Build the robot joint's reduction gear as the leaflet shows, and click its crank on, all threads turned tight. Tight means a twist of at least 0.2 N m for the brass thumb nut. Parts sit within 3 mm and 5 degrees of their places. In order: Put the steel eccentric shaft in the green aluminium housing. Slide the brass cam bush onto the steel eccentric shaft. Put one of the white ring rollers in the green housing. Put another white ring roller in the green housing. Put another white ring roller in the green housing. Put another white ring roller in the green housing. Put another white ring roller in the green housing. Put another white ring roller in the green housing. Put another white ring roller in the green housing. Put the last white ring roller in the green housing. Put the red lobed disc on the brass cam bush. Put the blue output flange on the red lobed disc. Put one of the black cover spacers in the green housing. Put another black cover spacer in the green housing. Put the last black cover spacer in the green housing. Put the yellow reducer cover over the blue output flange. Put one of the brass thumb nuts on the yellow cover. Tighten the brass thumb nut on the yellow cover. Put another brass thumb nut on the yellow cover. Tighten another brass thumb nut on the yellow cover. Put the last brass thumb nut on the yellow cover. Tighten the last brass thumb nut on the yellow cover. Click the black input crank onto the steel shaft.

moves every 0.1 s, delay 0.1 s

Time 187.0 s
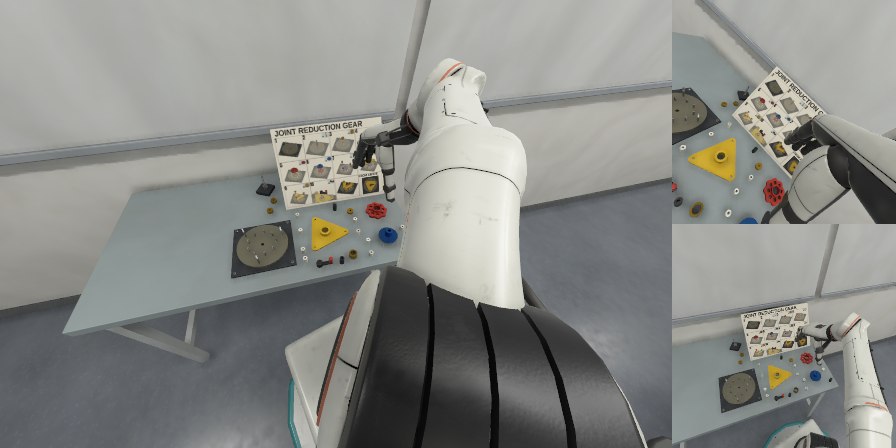C550 R528598378500600499452501588136t521485675i530648677m506649678r482650673l460647646e515529254

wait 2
Ri501500500m501500500r500485502l500497502
Ri503500500m502500500r501441491l502469509
Rm503500500r502417458l509424494
Ri502501500r503433425l510416454
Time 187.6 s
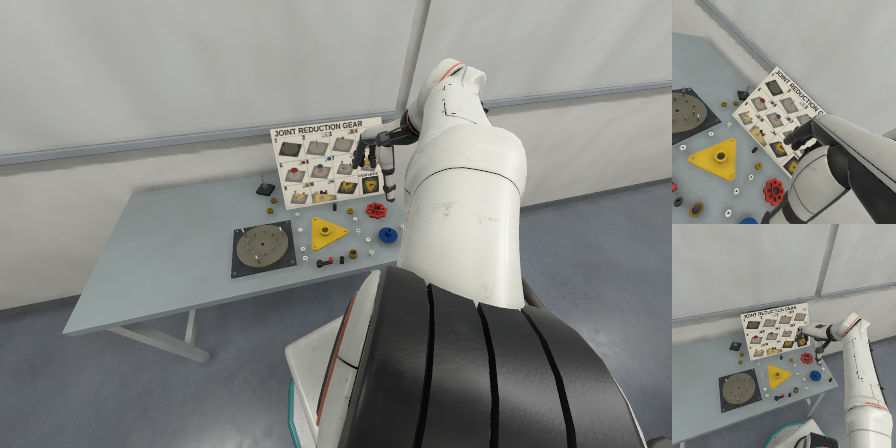C550 R528598378500600499452501588136t521485675i533648677m508649678r483585658l464604654e515529254

Rr502472437l506450436
Rl501488453
Rr501500493l500502480
Ri501499500r500500497l501501494
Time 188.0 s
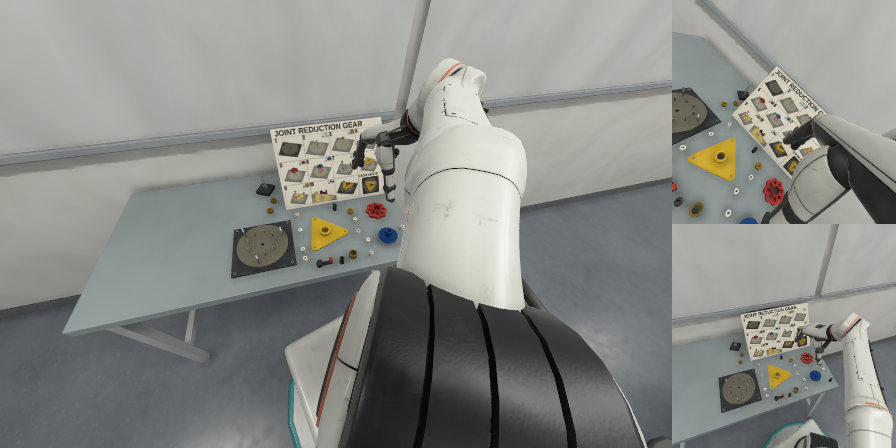C550 R528598378500600499452501588136t521484675i533648677m509649678r485557596l469554590e515529254

R493502503500502500500t500506502i501494501m500494500l501501496
R483505506500507500500t500511501i500490500m500488500
R470507511500509500500t500511501i500494499m500488500l500500499
R458506515501510500500t500511500i500496498m500488500
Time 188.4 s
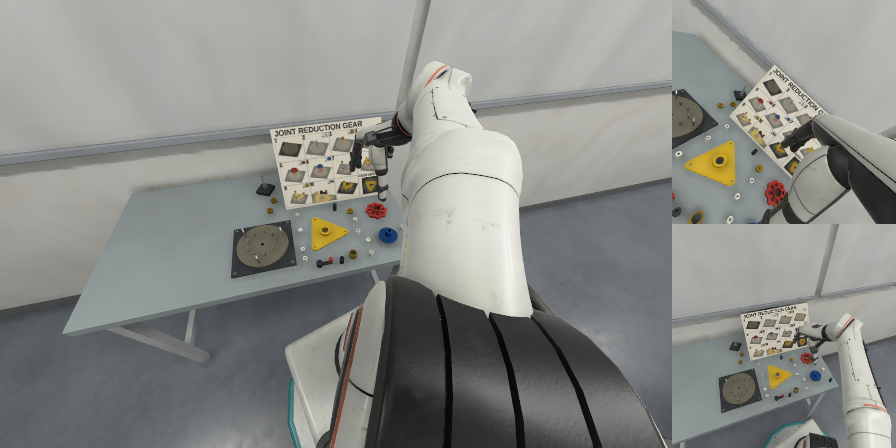C550 R521600381500600499460501591120t522495677i533635679m509638678r486557593l470556585e518530252

R452505517501510500500t500511500i500493499m500488500
R450504518501509501500t500512500i500489500m500488500
R449504519502508501500t500511500i500489500m500488500
R448504519502508501500t500511500i500489500m500488500
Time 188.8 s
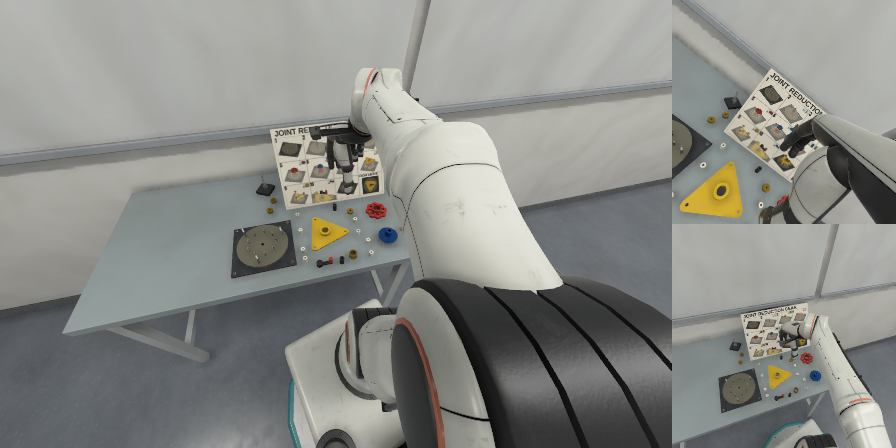C550 R500602388501600498473502596093t522509677i533624678m509622678r486557593l469555585e525528256

R448504518502508501500t500510500i500489500m500488500
R449505518501508501500t500509500i500489500m500488500
R449505518501508502500t500509500i500488500m500488500
R449505519501508502500t500509500i500488500m500488500
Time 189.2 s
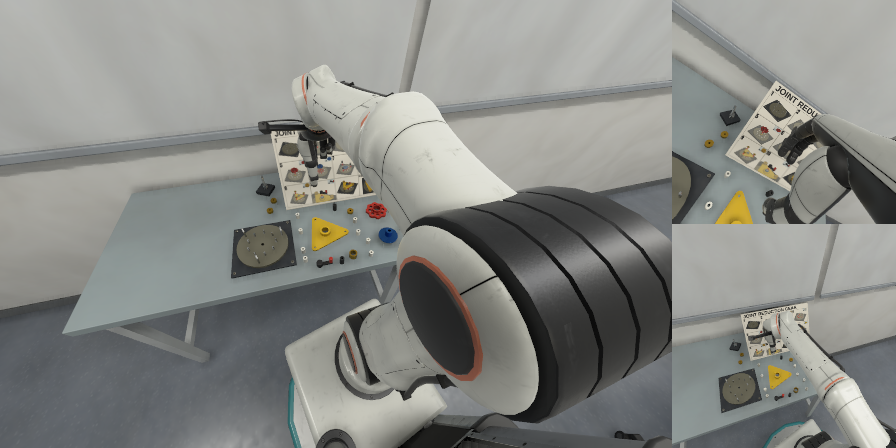C550 R477605396501600498485502599065t522521677i533609678m509606678r486557593l469555585e526526270

R449506519501508501500t500510500i500488500m500488500
R449507518501508501500t500510500i500487500m500490500
R451508518501508501500t500511500i500494500m500495500
R453509517501509501500t500510500i500495500m500497500
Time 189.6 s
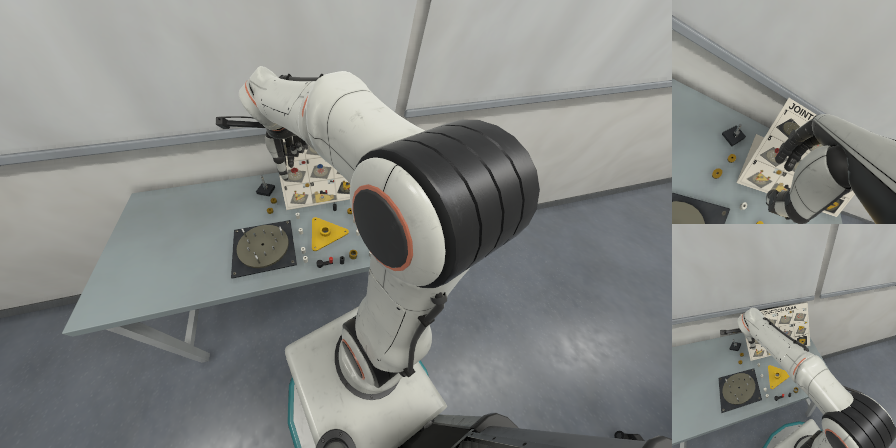C550 R456608404501600499498501600038t522534677i533594678m509593678r486557593l469555585e518526286

R459512515501509501500t500509498i500494499m500494498r500501499l501500498
R468514511501509501500t500501500i500498500m500499500r500500501l501500500
R482511506501507501500t500504499i500497499m500498499r501500500
R494505502t501516496i499493498m500494498r500501497l500501498
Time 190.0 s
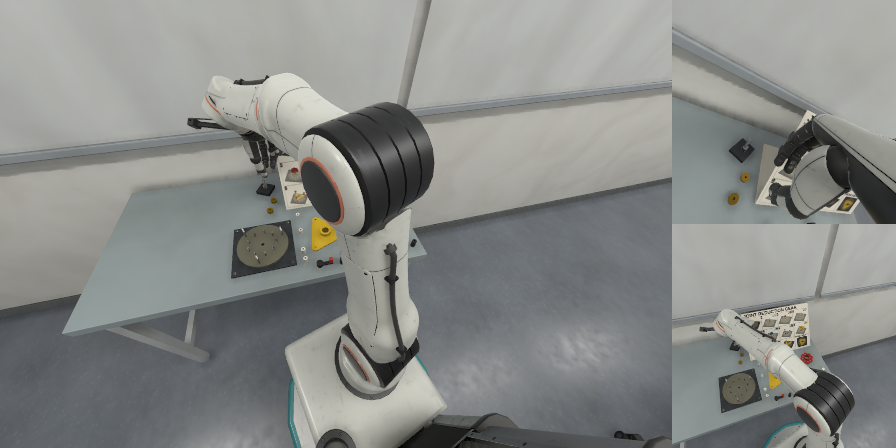C550 R442613409501600499510501599028t522541676i533591678m509590677r486557594l470555584e509529295

Rt500501500i500501500m500502500r500501500l500501500
Rr500500501l500500501
R501499500m500505502
Rt500496501
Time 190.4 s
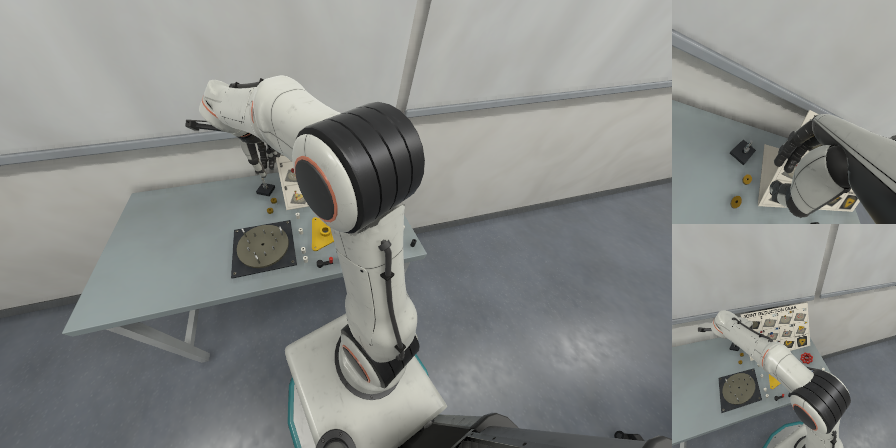C550 R441614409500600500512500599027t522543676i533591678m509592677r486557593l469556585e507529297

R499498500501499500500
R491496504501497498500
R481495510502495497500
R472502518502495497500
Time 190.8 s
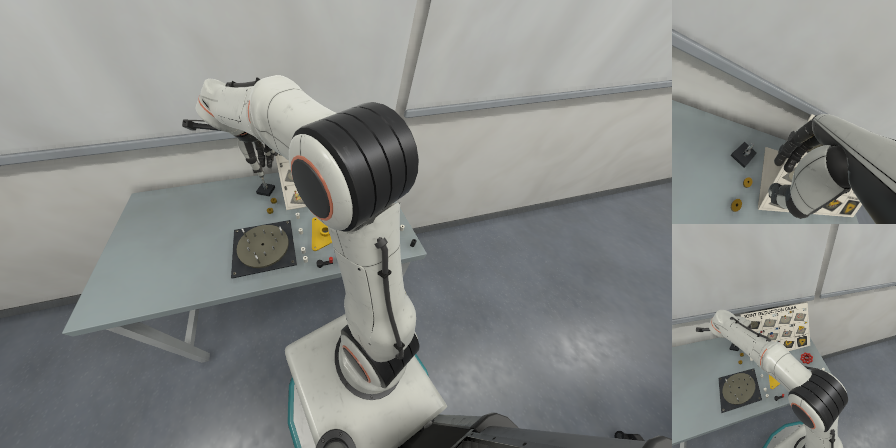C550 R437612412502600501507498600029t522541677i533591678m509592678r486557594l469556585e505531299

R468512524502495498500
R467521527
R470525529502498500500
R474529530502499500500
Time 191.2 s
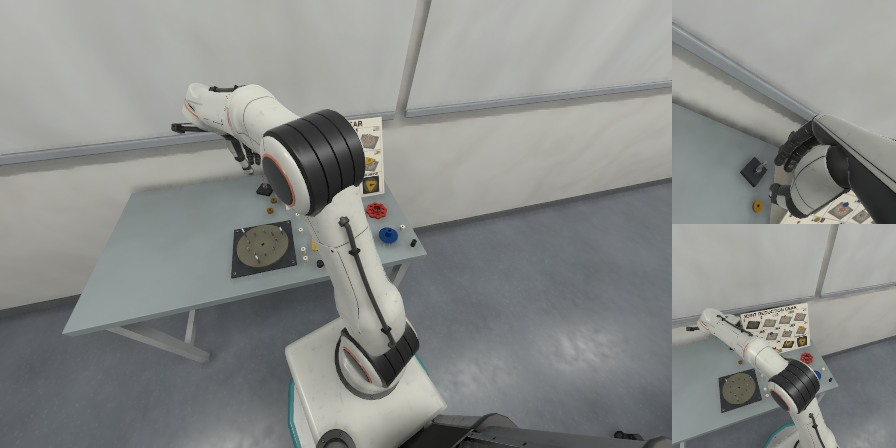C550 R423620423505600503502497600029t522541677i533591678m509592678r486557594l469556585e493539312

R478533530502500500500
R484535530502501500500
R494534527502503500500
R514525515502508500500
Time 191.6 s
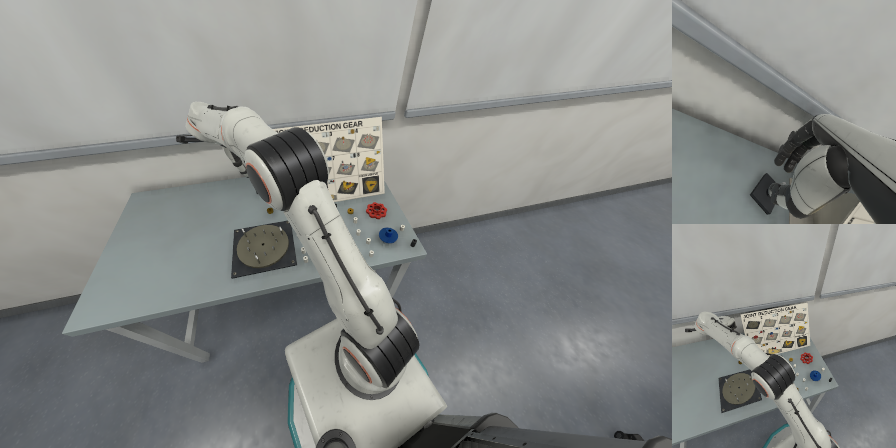C550 R416634434507600503503496600029t522541677i533591678m509592678r486557594l469556585e484548321

R529516503502512501500
R527515496502511501500
R516519495501508500500
R506515497
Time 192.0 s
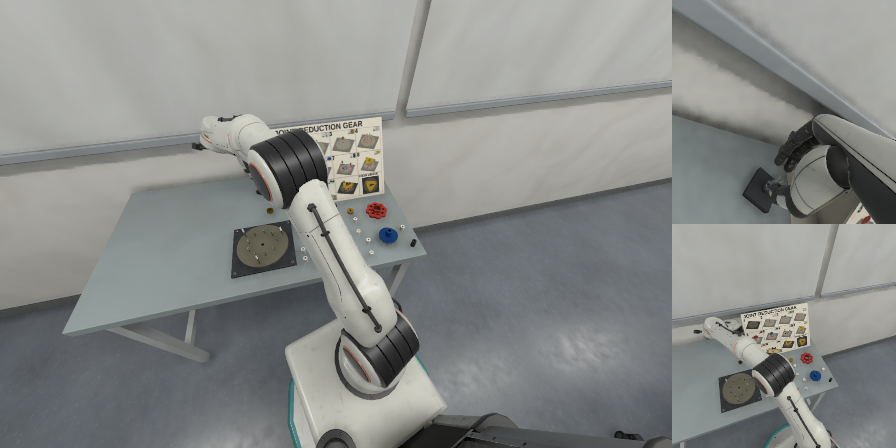C550 R425644435507600504519495598029t522541677i533591678m509592678r486557594l469556585e484550324

R502504499
hold
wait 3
R502499499
hold
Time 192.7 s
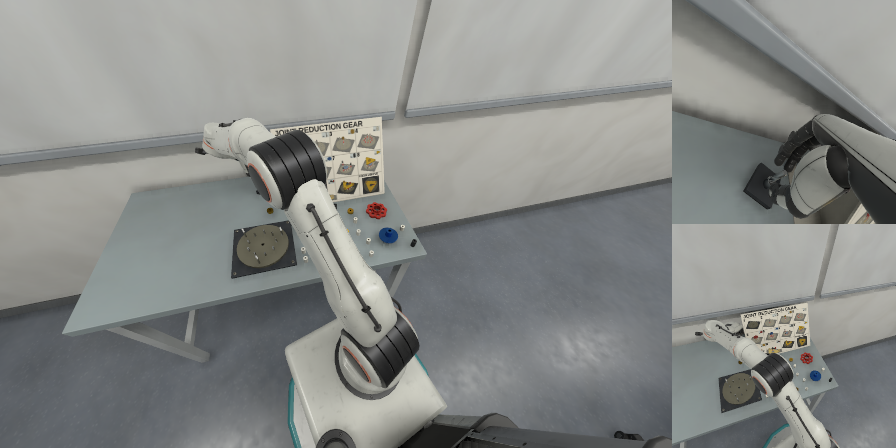C550 R425645435508600504520495598029t522541677i533591678m509592678r486557594l469556585e483550324

hold
hold
R501506498500501500500
R501512498
R500515498
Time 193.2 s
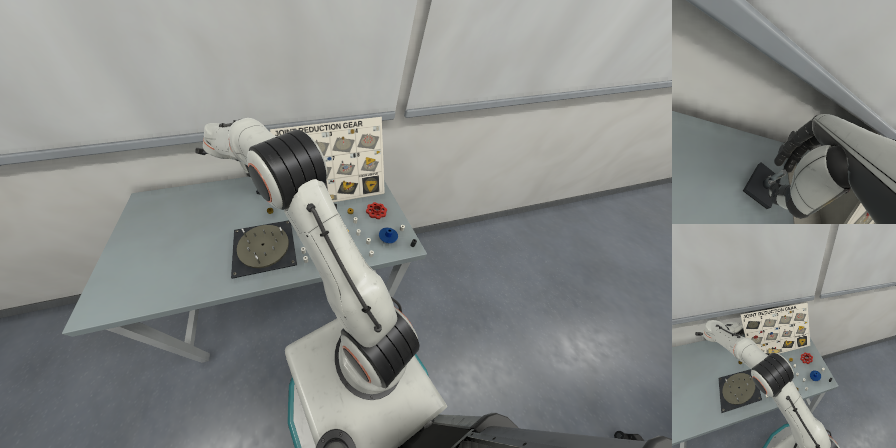C550 R426646435508600504520495598029t522541677i533591678m509592678r486557594l469556585e483550324

R500512498500500501500
R501509498
R501507500
R501504500
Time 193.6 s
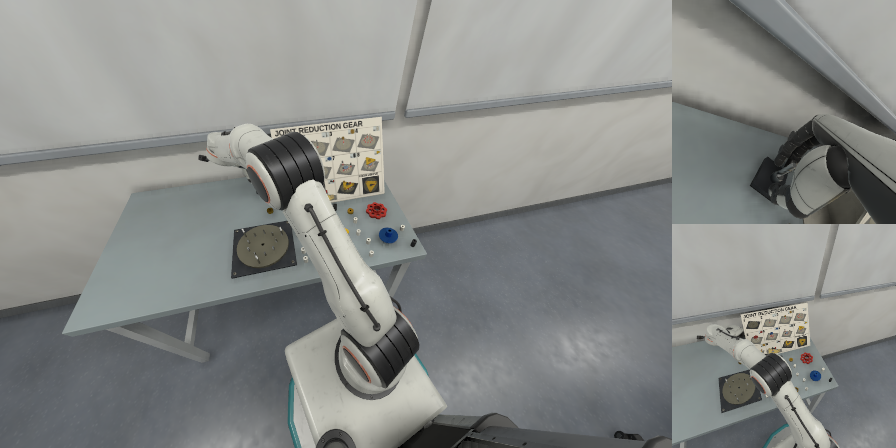C550 R425652434507600504520495598029t522541677i533591678m509592678r486557594l469556585e483552325

hold
R501499499
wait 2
R501500500
R501501500
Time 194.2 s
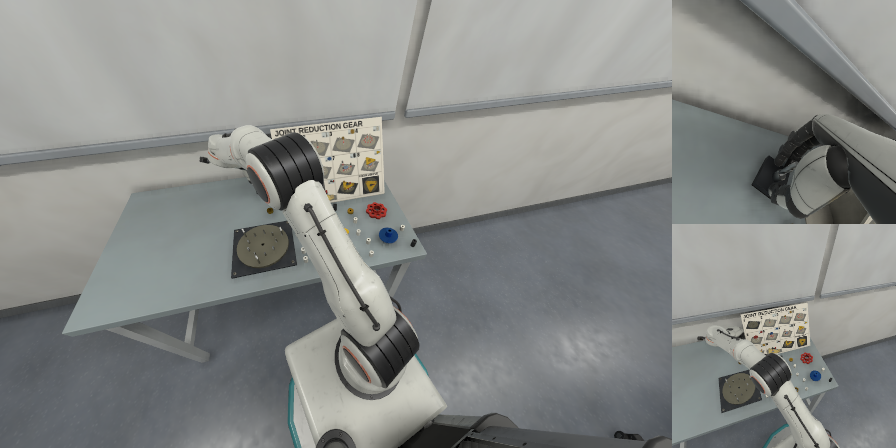C550 R425653434507600504520495598029t522541677i533591678m509592678r486557594l469556585e482552325

hold
R501500499
hold
hold
R501500500
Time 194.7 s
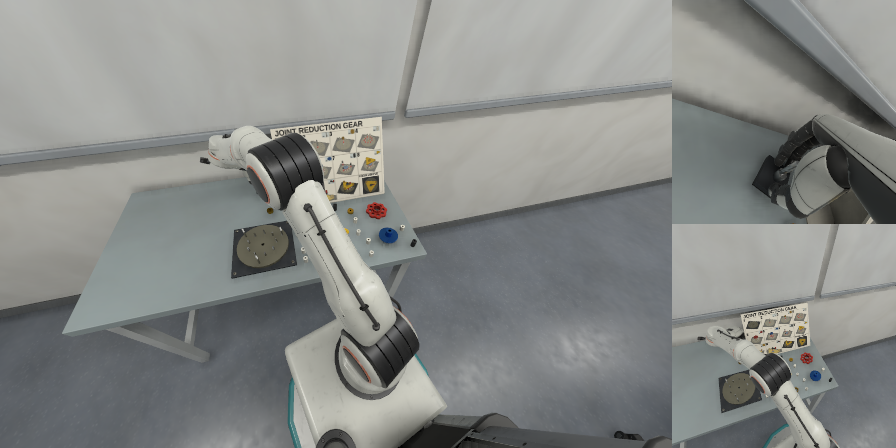C550 R425654435507600504520495598029t521541677i533591678m509592678r486557594l469556585e482552325

R501501500t499500500
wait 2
R502499500i500496500m500495500
R503497500
Ri500496500m500495500
R501497500t500501500i500496500m500495500
Ri500496500m500495500
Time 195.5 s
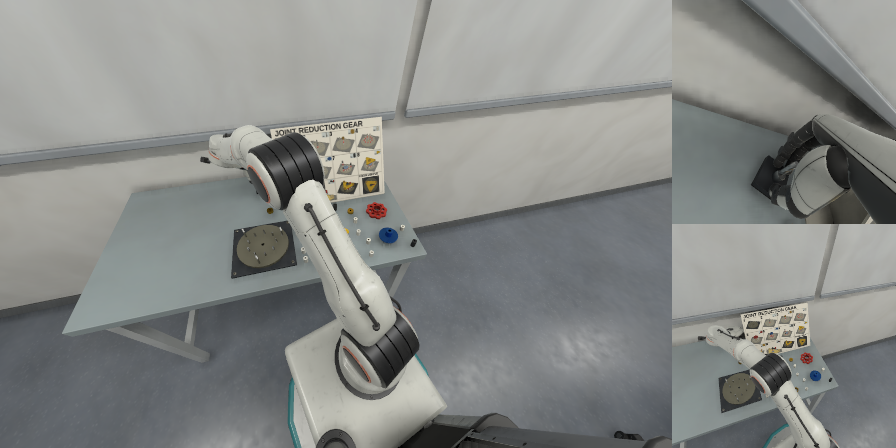C550 R426653435507600504521495598025t521541677i533587678m509587678r486557594l469556585e482552325

R501499500i500495500m500494500
Ri500495500m500494500
Ri500495500m500494500
Ri500495500m500500499
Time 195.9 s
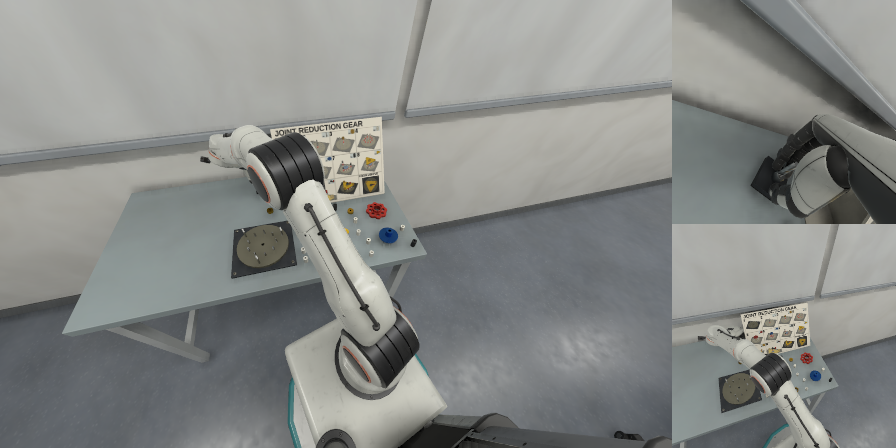C550 R426653435507600504520495598018t521541677i534582678m509580678r486557594l469556585e482552325

R501498499t500502500i500499500m500499499
R500491499500499500500t501505499i500499499m500497499r500500499l501500499
R499485497500496500500t501509498i499498498m500495498r500500496l501500496
R494484488501491500500t501509498i499496499m500495499
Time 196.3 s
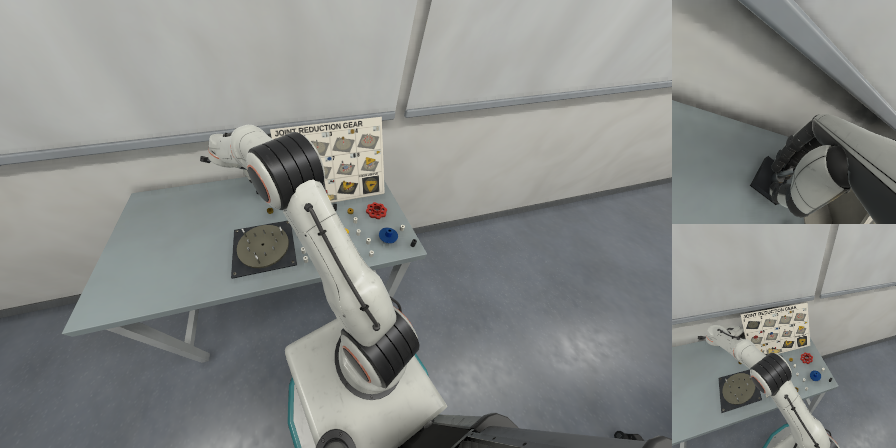C550 R426652435507600504520495598013t521543677i534579678m509577678r486557593l470556585e483552325

R490489476501486500500t500505499i500498500r500500496l501501496
R488493462501486500500t500503499i500498499r500500496l501501496
R491495453500488500500t500505499i499496499m500498499r500500496
R496497448500490501500m500497499r500501496l500501497
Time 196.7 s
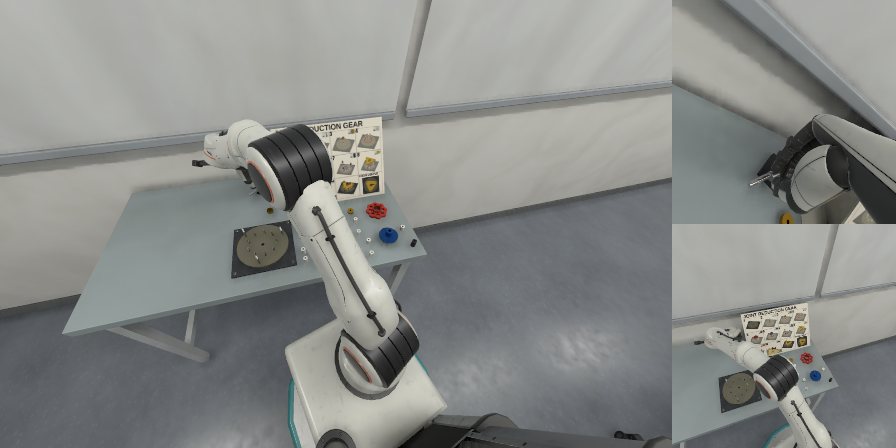C550 R421647423507600507501493600000t522552674i533575676m509572677r486557587l470557578e488542314

R502498448500493501500t499496502i501503501m500501501r499500507l500499507
R507498448499494500500t499498503i501500502m500502502
R511497448499494500500t500500502l500499506
R515495450499494500500t500505500i500497500r500500502
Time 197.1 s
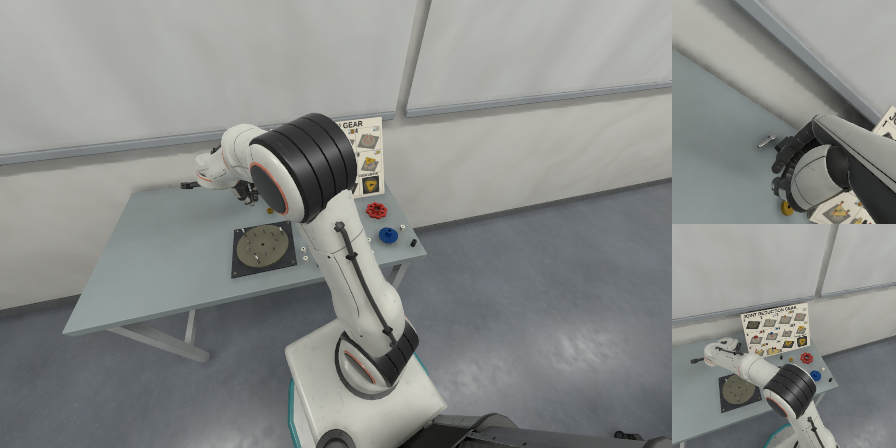C550 R422646400505599509489492599002t521551677i534575679m509573678r486557593l470556584e497533300

R517495450499494500500t500506500
R520494451499494500500t500505500
R523494452498494499500t500502500
R525495455498494499500t500503498i500498499m500498499r500500499l501500499
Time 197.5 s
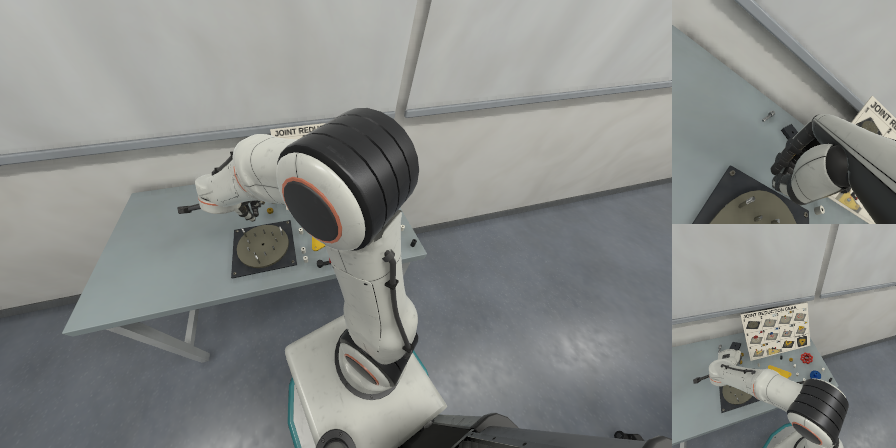C550 R429644379504599510479491597000t521557677i534573678m509573678r486557594l470555585e511527287

R525498458499494500500t501507497i499496498m500496498r500500496l501501497
R521506468499495500500t501509497i499495499m500496498r500500496l501501496
R514514480498497499500t500502500i500499500m500499500r500500496l501501496
R508512491498499499500r500500496l500501497
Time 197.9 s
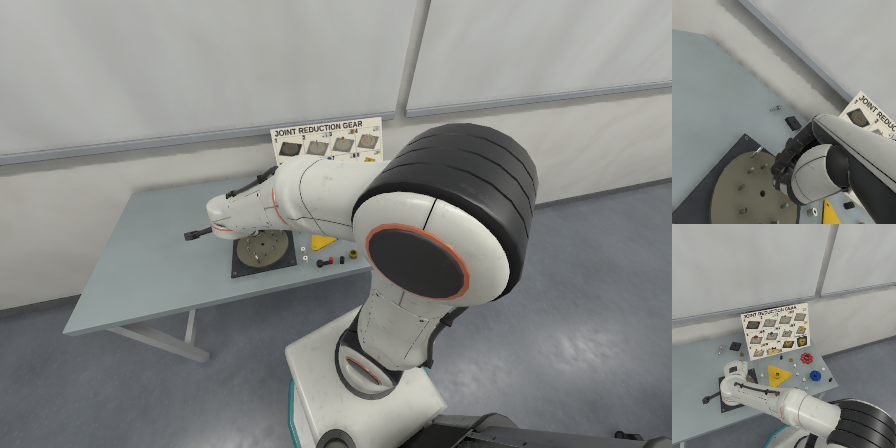C550 R438644365503599511472490595000t522558676i534572678m509572677r486557590l470556582e522526279

Rr500501496l500500497
R501500500m500499499l500500498
Rr500502499
hold
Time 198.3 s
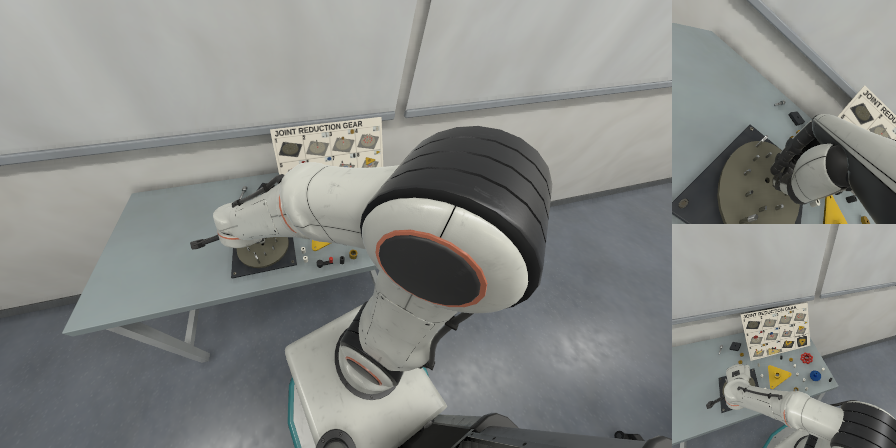C550 R440647362504599510471492595000t521558676i534572678m509572678r486558586l469557578e522526278

hold
hold
R501499501
hold
hold
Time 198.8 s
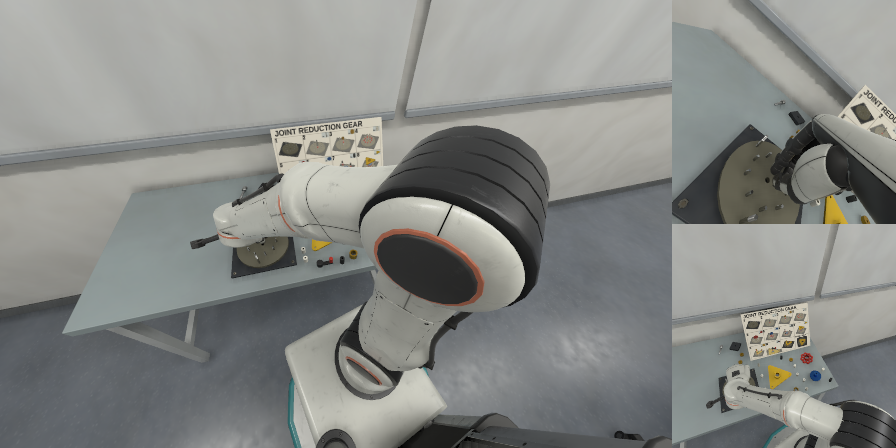C550 R440647362504599509471492595000t521558676i534572678m509572677r486559586l469557578e522526278

hold
R500498500
R500493500e500494500
R501486500e500486500
R501480500e500480500
R501476500e501479499
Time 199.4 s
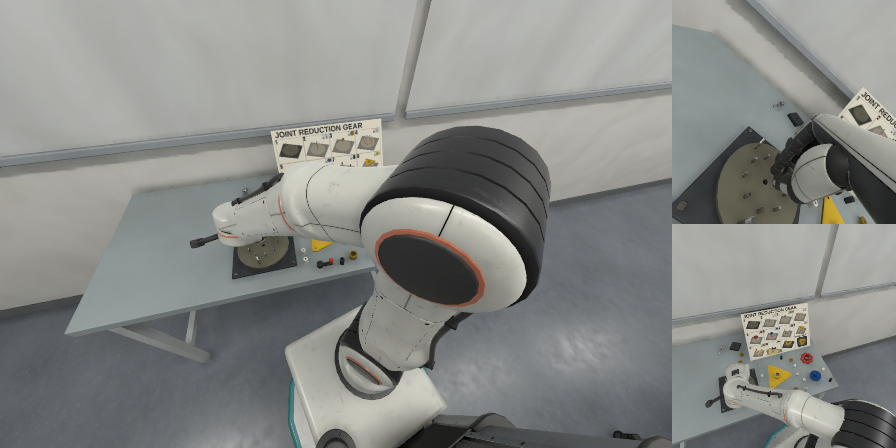C550 R440647362504599509471492595000t521558676i534572678m509572677r486559586l469557578e523526278

R501474500e502479498
R501475500e502479499
R501478500e500479500
R501479500e499479500
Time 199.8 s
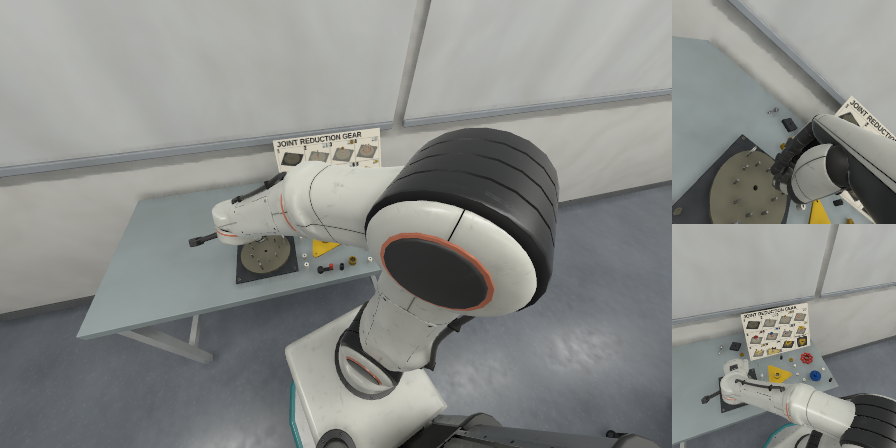C550 R440645362504599509471492595000t521558676i534572678m509572677r486559586l469557578e523526278

R501480500e499479501
R501480500e499479501
R501479500e499479500
R500478500e500479500
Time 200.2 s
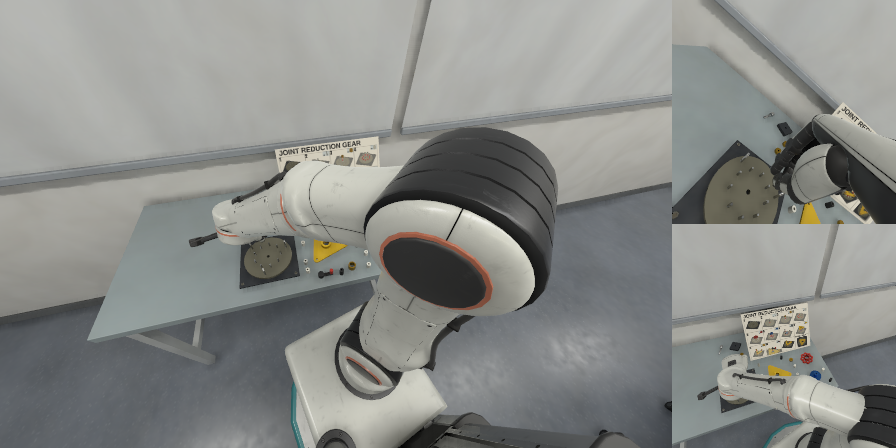C550 R440645362504599509471492595000t521558676i534572678m509572677r486559586l469557578e523525278

R500479500e500479500
R501480500e500480500
R501482500e499480501
R501487500e496481502
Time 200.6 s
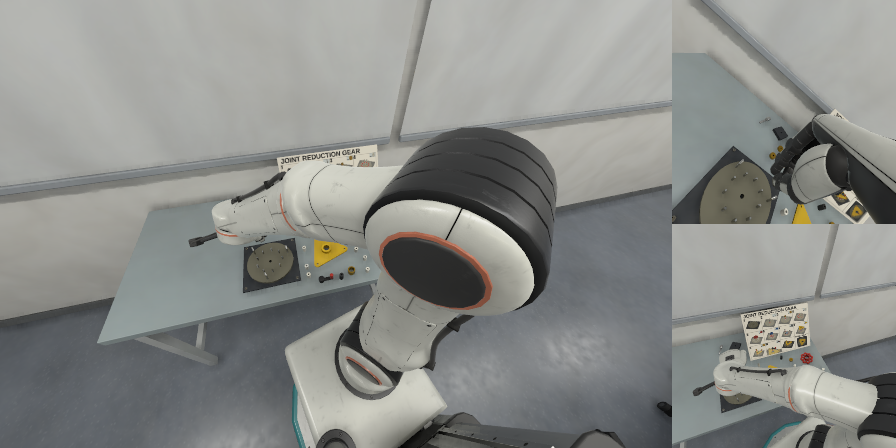C550 R440645362504599509471492595000t521558676i534572678m509572677r486559586l469557578e523525278

hold
hold
R501499500
hold
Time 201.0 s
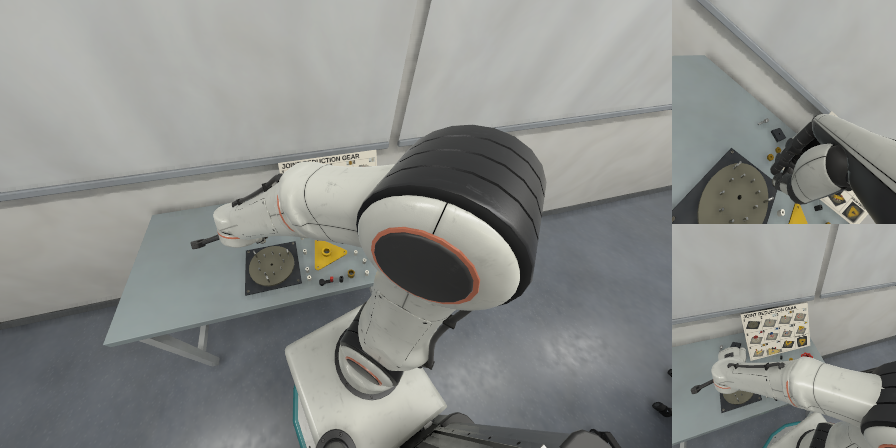C550 R440647362504599509471492595000t521558676i534572678m509572677r486559586l469557578e522526278

hold
Ri499499500
Rt500496501i501509503m499498498
Rt499476504i500530505m498486481r500499501l501500501
Rt499460504i495555503m498481455r500500503l501500502
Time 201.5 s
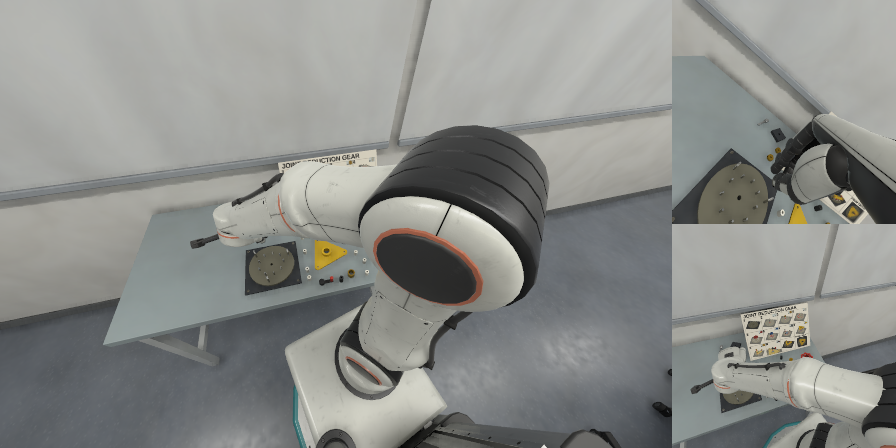C550 R440647362504599509471492595005t521550678i535585681m508566671r486559586l470557578e522526278

Rt500443500i490559497m501491443r500500503l501498503
Rt502458497i490539494m502503457r500500503l500499506
Rt501470494i492520494r499500503
Rt500485496i496509497r499500503l500500503
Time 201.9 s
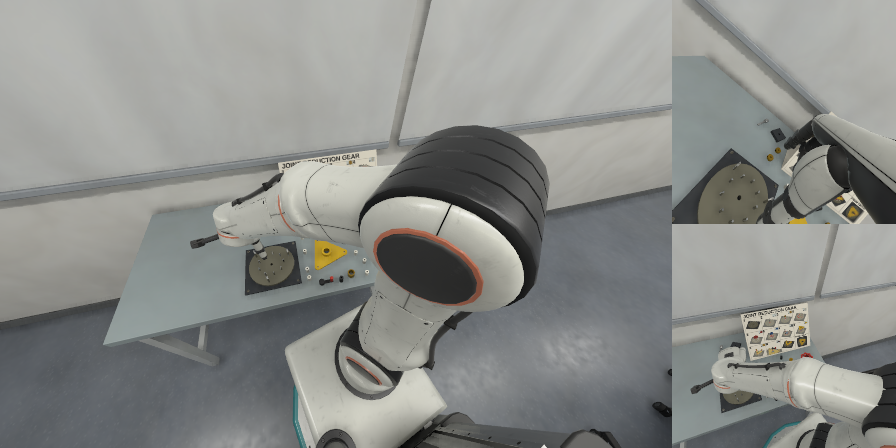C550 R440647362504599509471492595083t522496678i524641679m509558612r486558590l470555583e522526278

Rm500503495r500500503
Rr500499502
R499501500t500510502i500494502r500499502
R495505500t500516502i500489502r500499501
